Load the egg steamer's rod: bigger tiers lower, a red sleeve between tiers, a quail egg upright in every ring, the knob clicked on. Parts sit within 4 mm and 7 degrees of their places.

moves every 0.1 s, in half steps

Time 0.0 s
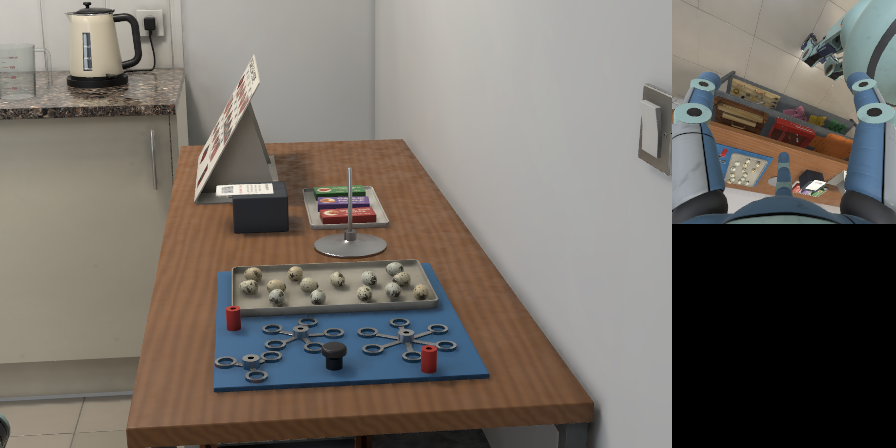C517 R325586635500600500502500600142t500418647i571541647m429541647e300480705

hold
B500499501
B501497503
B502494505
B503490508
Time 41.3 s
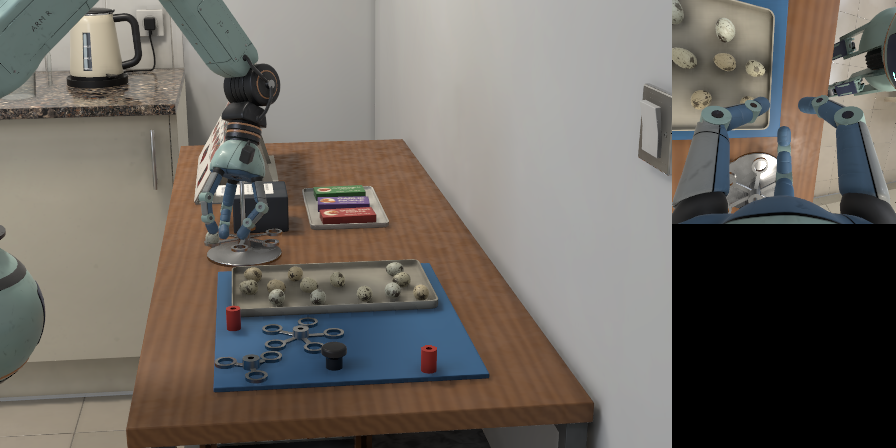C517 R451631666483592464405495531039t500473647i524514647m476514647e412510656

R554522492561500481500
R540532496544498475500
R522536501526498482500
R507536500514500489500
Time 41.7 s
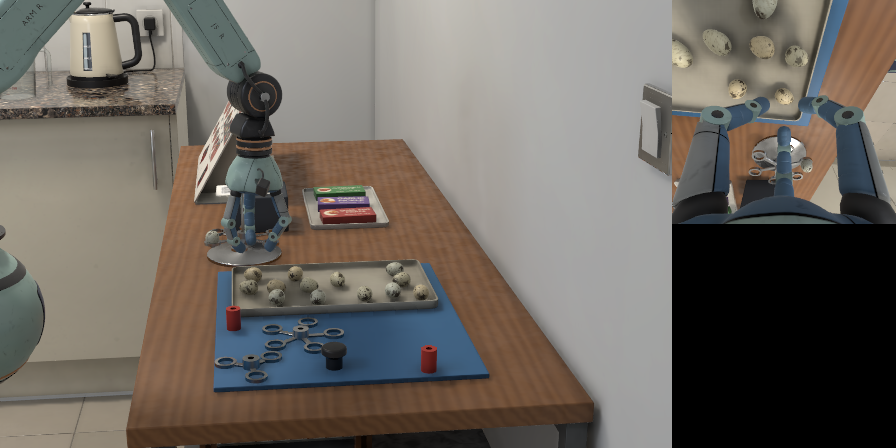C517 R461637665497600497404498529039t500473647i524514647m476514647e414506647

R500524500506500494500
hold
hold
hold
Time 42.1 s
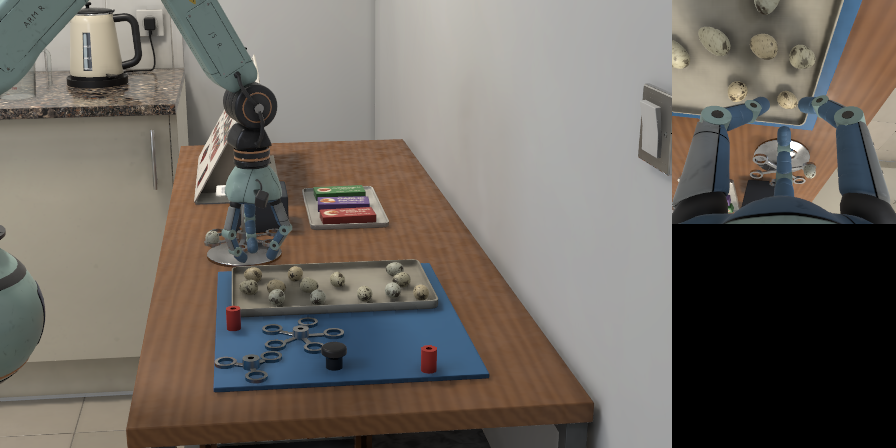C517 R461640666500600500404500529039t500473647i524514647m476514647e415507647

hold
R505514497500498500500
R510528494
R511532495
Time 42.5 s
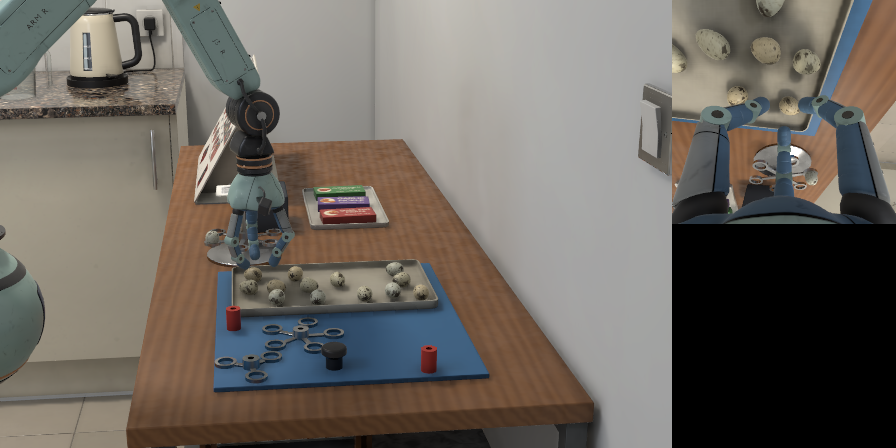C517 R462644665500600500404500528039t500473647i524514647m476514647e417509647

R509530495500498500500
R503526498
R500522500
hold
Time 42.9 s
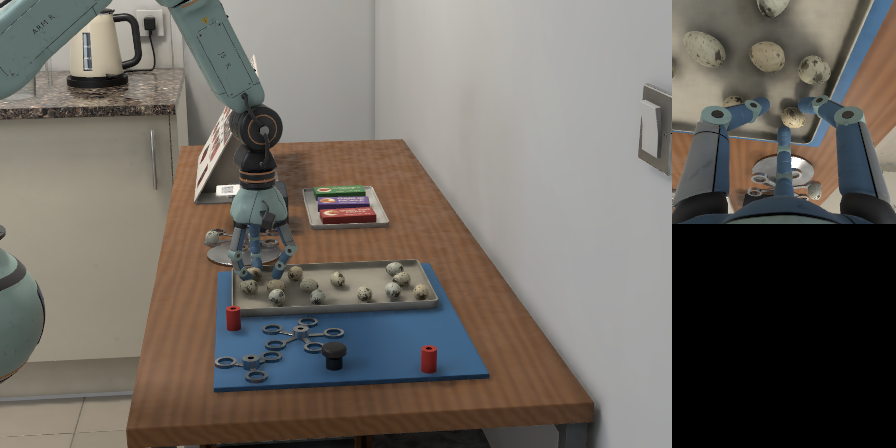C517 R463649664500600500404500527039t500473647i524514647m476514647e420513648

R500504500t500507500i494497500m506496500
R500498500t500503499i497498499m503498499
Rt500505498i495497498m505497498
Rt500506500i495497500m505497500
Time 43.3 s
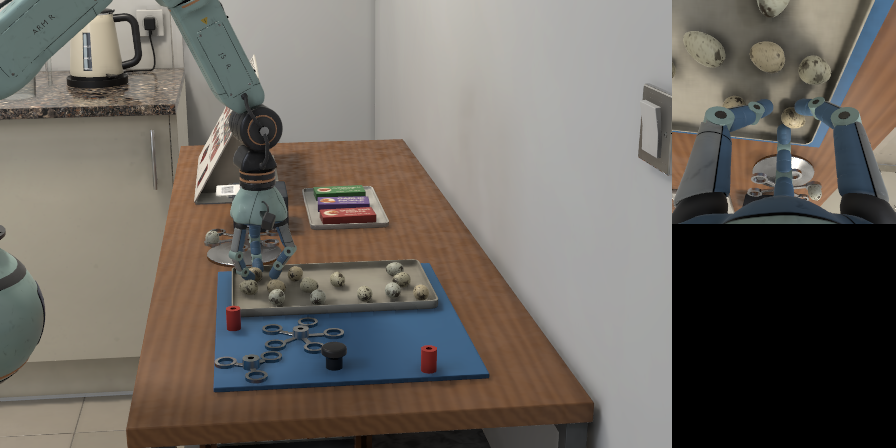C517 R463649664500600500404500527029t500478646i519511646m481511646e420513648

Rt500504501i497498501m503498501
Rt500503501i502501501m499501501
Rt500501500i498499499m503499499
Rt500502498i495498497m505498497
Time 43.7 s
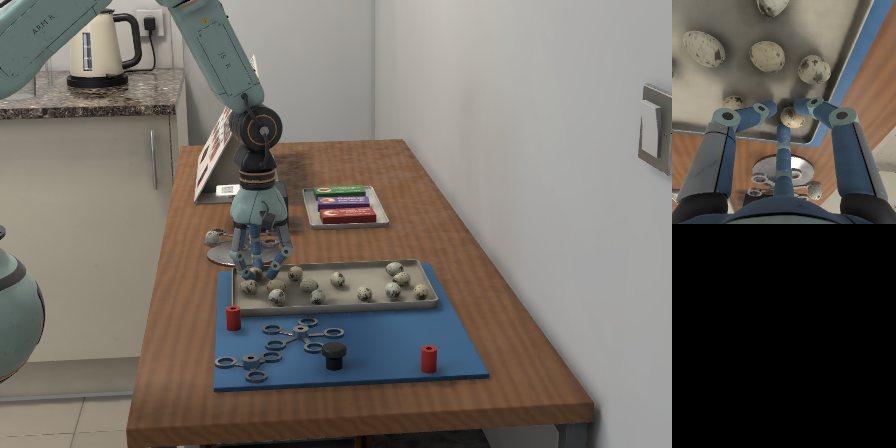C517 R463649664500600500404500527025t500482647i519510647m481510647e420513648

R500498500
R500482500t500502499i494498498m506497498
R498462501498500501500
R487444506491500508500
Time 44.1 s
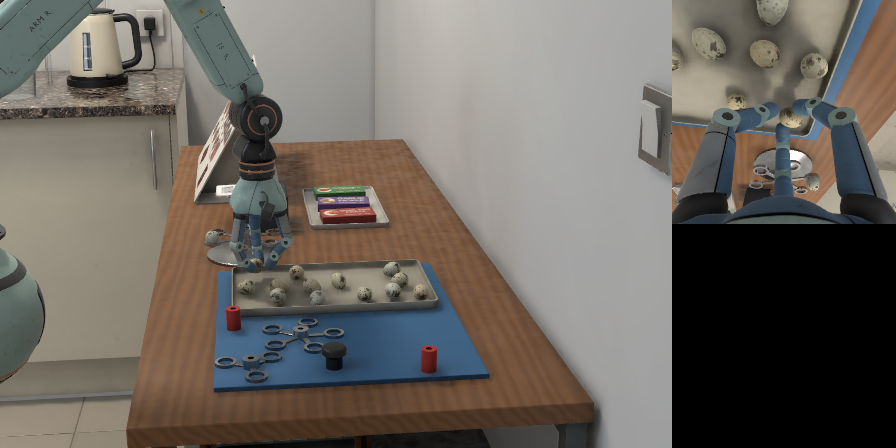C517 R462643665499600499404499528021t500484645i518509646m482508646e418510647

R472432515481500514500
R443432533463500516500
R414440548446500515500
R404454562433500501500
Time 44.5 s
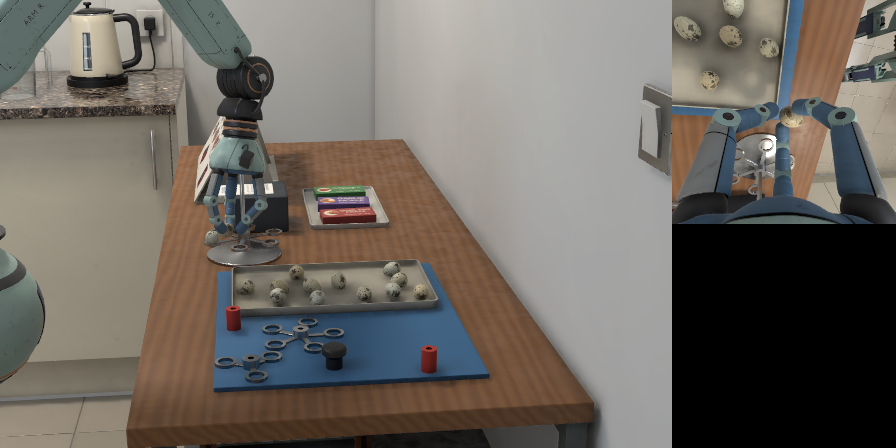C517 R448629672489594468404499529021t500484645i518509646m482508647e409506655

R408466568428498483500
R419478571434494465500
R426488571443490450500
R435494573456484440500
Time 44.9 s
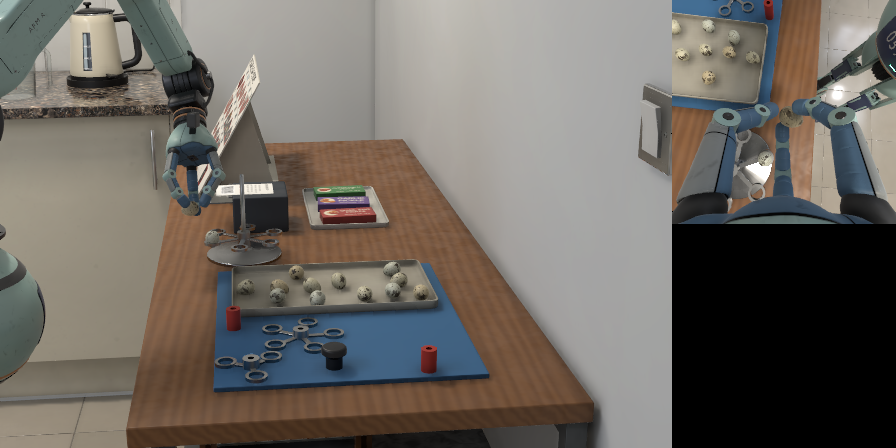C517 R433624686516569430409538516021t500484645i518509646m482508647e397514677

R447500575466480434500
R459506575478478429500
R468510574489474429500
R480514571499472433500
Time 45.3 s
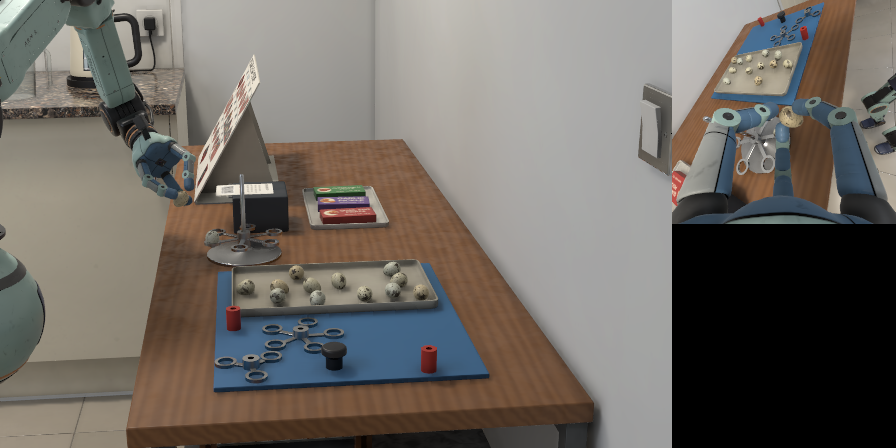C517 R426624703558539428440579495021t500484645i518509646m482508647e382528695

R494520567506470437500
R508526559511470446500
R519528547514472454500
R529532529515474460500
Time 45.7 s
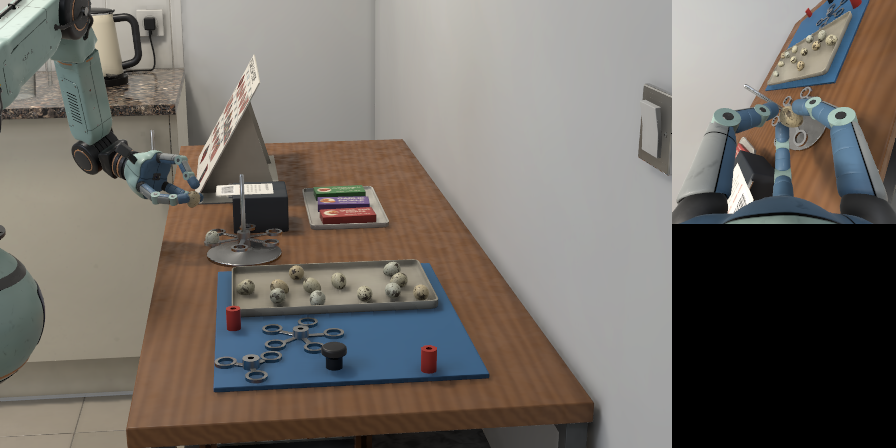C517 R429628715582516445477597493021t500484645i518509646m482508647e375543704

R536536513515478467500
R535534500511484479500
R528526492505490490500
R516514492502496496500
